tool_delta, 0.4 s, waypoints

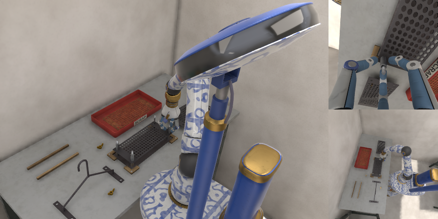R 99 1051 1200, 0 100 0, -65 0 76, 29, tips 0 -23 146, 19 11 146, -19 11 146. Base. Camera 1130, 4 61 79, 100 -7 0

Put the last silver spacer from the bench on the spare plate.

R481491445500500500501t500501500i500500500m500500500 B500500500
